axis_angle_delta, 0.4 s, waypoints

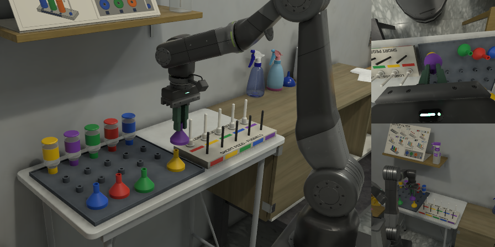R 515 -22 159, 0 0 -100, 18 98 0, 15. Base. Camera -124 902 641, 51 -76 -39, -82 -57 2

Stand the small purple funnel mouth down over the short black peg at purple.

position: -4.6 -14.3 2.3; rotation: 0.37 0.11 -0.92 0.5; gripper: 1.4
base: 0.0 0.0 0.0
